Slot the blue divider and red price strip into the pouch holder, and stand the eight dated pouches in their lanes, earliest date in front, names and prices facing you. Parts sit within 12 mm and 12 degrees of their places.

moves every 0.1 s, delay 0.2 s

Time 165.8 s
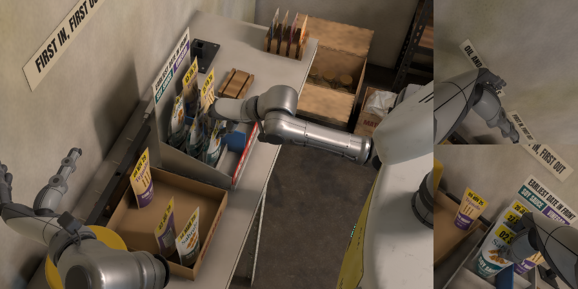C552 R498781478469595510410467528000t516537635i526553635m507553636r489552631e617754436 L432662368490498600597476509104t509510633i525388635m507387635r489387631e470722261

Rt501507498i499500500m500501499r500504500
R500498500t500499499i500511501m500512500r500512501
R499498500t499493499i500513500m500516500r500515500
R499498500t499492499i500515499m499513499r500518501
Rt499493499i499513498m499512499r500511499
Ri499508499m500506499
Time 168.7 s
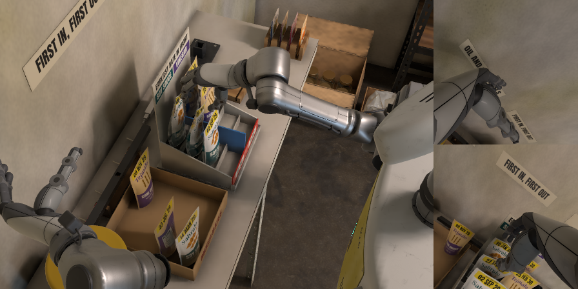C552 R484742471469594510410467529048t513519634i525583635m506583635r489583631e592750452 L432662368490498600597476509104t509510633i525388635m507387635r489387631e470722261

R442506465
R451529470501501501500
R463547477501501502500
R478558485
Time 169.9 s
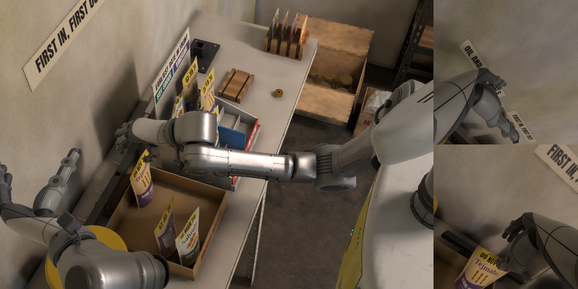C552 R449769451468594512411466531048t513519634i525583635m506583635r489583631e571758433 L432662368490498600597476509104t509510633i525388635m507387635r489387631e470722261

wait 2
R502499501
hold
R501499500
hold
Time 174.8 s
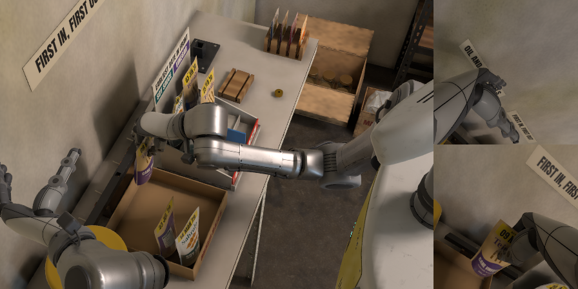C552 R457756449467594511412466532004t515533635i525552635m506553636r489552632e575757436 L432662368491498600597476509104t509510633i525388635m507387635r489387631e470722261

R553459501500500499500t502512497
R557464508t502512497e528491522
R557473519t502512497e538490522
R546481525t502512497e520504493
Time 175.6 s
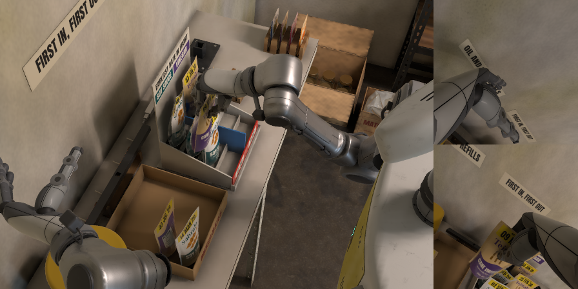C552 R493732457467594511412465531004t515533635i525552635m506553636r489552632e580762424 L433662368490498600597476509104t509510633i525388635m507387635r489387631e470722261

R511500509t502512497e460497466
R512500511t502512497e469495478
R511500511t502512497e476495487
R509499510t502512497e483495495
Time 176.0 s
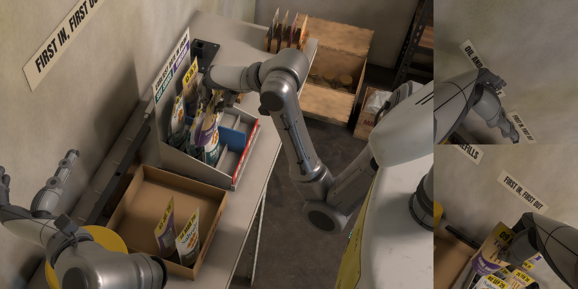C552 R496733460468594511411466531003t516533635i525552635m506553636r489552632e563762407 L432662367490498600597475509104t509510633i525388635m507387635r489387631e470722261

R509499510t502512497e490497502
R515499524t502512497e514501528
R523498544t502512497e546502558
R527498557t501512497e557497568
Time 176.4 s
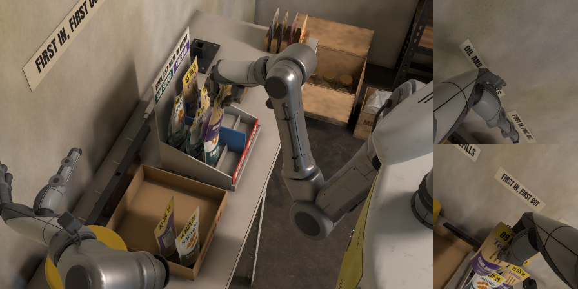C552 R500733466468594511411466531003t516533635i525552635m506553636r489552632e562762410 L432662367491498600597475509104t509510633i525388635m507387635r489387631e470722261

R525499561500500500500t501512497
R519499555t501512497
R513498545t501512497
R509500533t501512497
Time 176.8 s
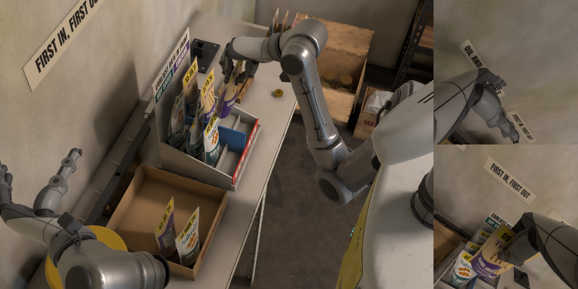C552 R510733490469595511411468531003t516533635i525552635m506553636r489552632e579759434 L433661368491498600597476509104t509510633i525388635m507387635r489387631e470722261

R507502524t501512497
R505513514t501511497
R503526507t501511497e503506486
R502538502t501511497e504510476
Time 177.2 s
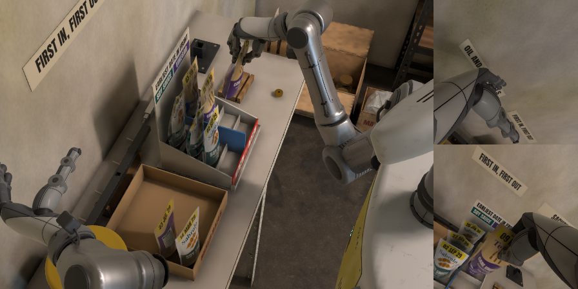C552 R513734504469595511411467531002t516534635i525552635m506553636r489552632e582757440 L432662368491498600597476509104t509510633i525388635m507387635r489387631e470722261

R501544499t501511497e506511473
R501539498t501511497
R501527498t501511497
R501514498t501511497
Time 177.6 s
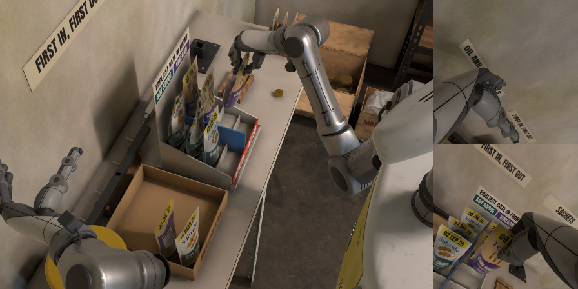C552 R514752505469594511411467531002t516534635i525552635m506553636r489552632e585761429 L432662368491498600597476509104t509510633i525388635m507387635r489387631e470722261

Rt501511497
Rt501511497
Rt501511497
Rt501511497
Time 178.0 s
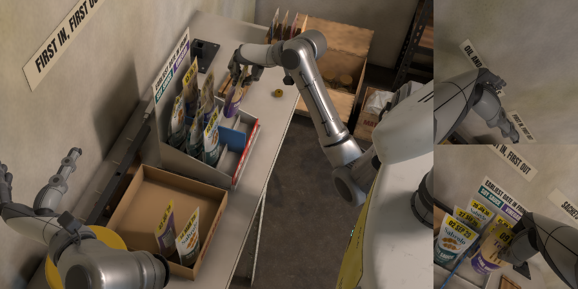C552 R514757505469594511411467531002t516534635i525552635m506553636r489552632e586762427 L432662368491498600597476509104t509510633i525388635m507387635r489387631e470722261

Rt501511497
Rt501511497
R501497498t501511497
Rt501511497
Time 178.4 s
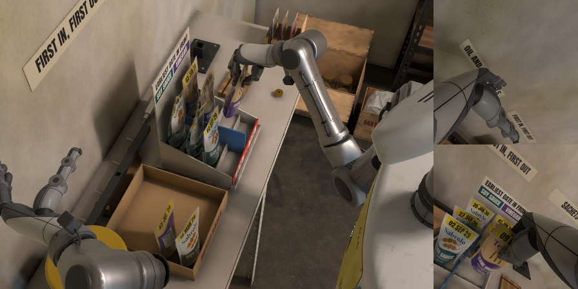C552 R514757505469594511411467531002t516534635i525552635m506553636r489552632e586762427 L432662368490498600597476509104t509510633i525388635m507387635r489387631e470722261

Rt501511497
Rt501511497
Rt501511497
Rt501511497
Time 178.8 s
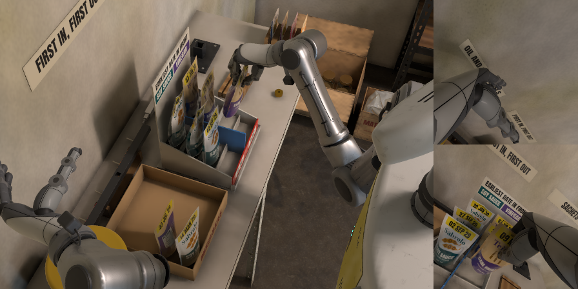C552 R514757505469594511411467531002t516534635i525552635m506553636r489552632e586762427 L432662368490498600597476509104t509510633i525388635m507387635r489387631e470722261

Rt501511497
Rt501511497
Rt501511497
Rt501511497
Rt501511497
Rt501511497
Rt501511497
Rt501511497
Rt501511497
Rt501511497
Rt501511497
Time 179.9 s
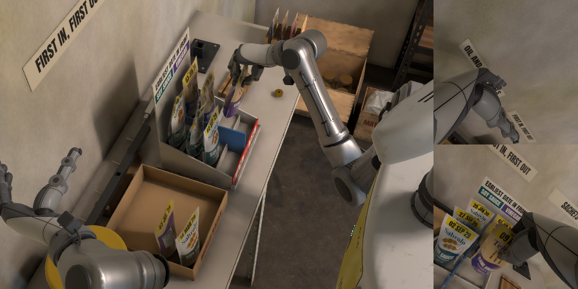C552 R514757505469594511411467531002t516535635i525552635m506553636r489552632e586762427 L432662368490498600597476509104t509510633i525388635m507387635r489387631e470722261

Rt501510497
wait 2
Rt501511498
Rt501511498
Rt501511498
Rt501511497
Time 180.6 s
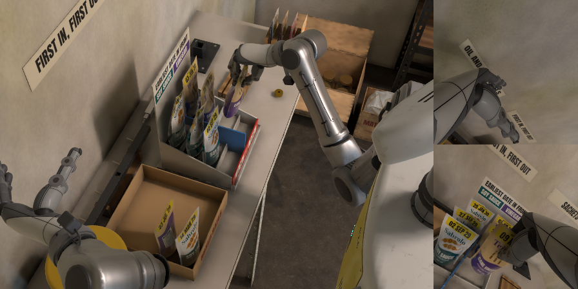C552 R514757505469594511411467531002t516534635i525552635m506553636r489552632e586762427 L432662368490498600597476509104t509510633i525388635m507387635r489387631e470722261

Rt501511497
Rt501511497
R500499499t501511497m500496498
R499502500t501511497
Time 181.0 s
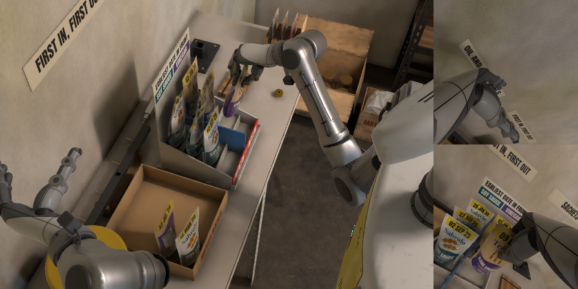C552 R514757505469594511411467531001t516535635i525552635m506553636r489552632e586762427 L432662368490498600597476509104t509510633i525388635m507387635r489387631e470722261

R498506500t501511497
R498513499t501510497
R499520499e508502495
R500522498t501510497e515501496
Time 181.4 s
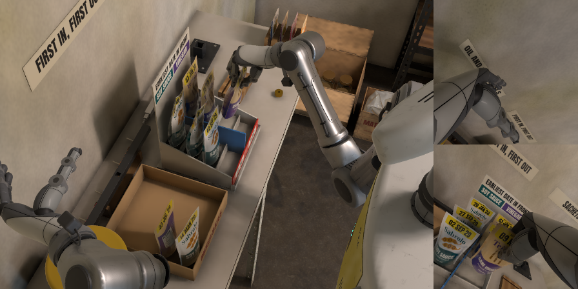C552 R513761505469594511411467531001t516535635i525552635m507552636r489552632e586762426 L432662368490498600597476509104t509510633i525388635m507387635r489387631e470722261

R501521498t501511497e512501495
R500520498t501511497e506502494
R499518499t501511497e507501498
R495511501t501511497e507499504
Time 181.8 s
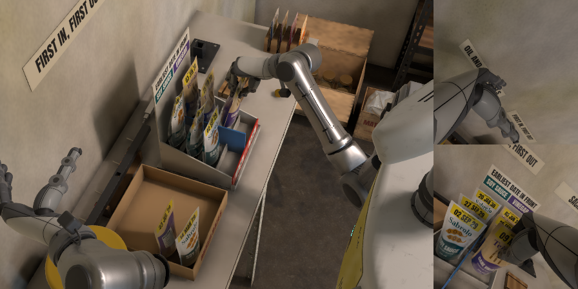C552 R512771505469594511411467531001t516535635i525552635m507552636r489552632e591763424 L432662368491498600597476509104t509510633i525388635m507387635r489387631e470722261

R493506502t501511497e503498507
R492503502t501511497e498498506
R494503502t501511497
R497506501t501511497
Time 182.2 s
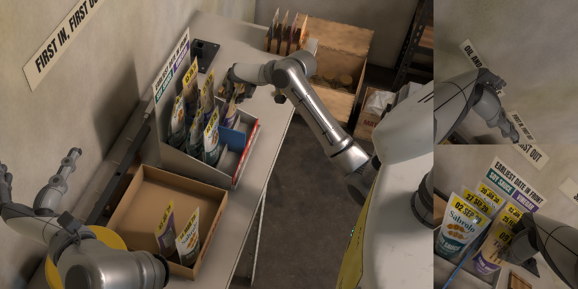C552 R509775506469595511411467531001t516535635i525552635m507552636r489552631e593762426 L432662368490498600597476509104t509510633i525388635m507387635r489387631e470722261

R499510499t501511497
R500511498t501511497
R501509499t501511497
R501505499t501511497
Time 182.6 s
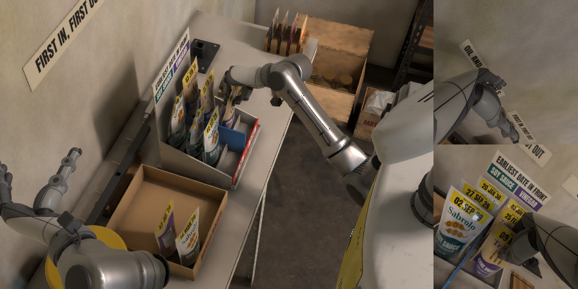C552 R508780506469594511411467531001t516535635i525552635m507552636r489552631e593762425 L432662368490498600597476509104t509510633i525388635m507387635r489387631e470722261

R501501499t501510497
Rt501510498
Rt501510498
Rt501510498
Rt501510497
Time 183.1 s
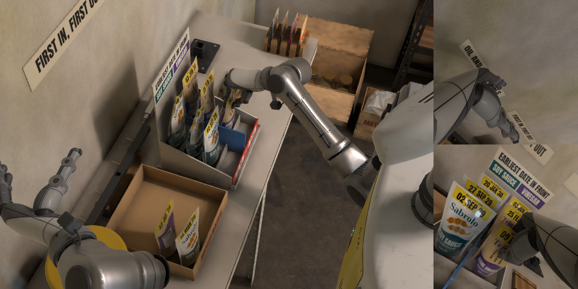C552 R508781506469594511411467531000t516536635i525553635m507552636r489552631e593762425 L432662368490498600597476509104t509510633i525388635m507387635r489387631e470722261

Rt501509497
Rt501509497
Rt501509498
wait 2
R500499500m499497498
R499498500t500504498i500503500m500504499r500506501
R499498500t499497499i501513501m500512500r500514501
R499498500t499494499i500517500m500516500r500518501
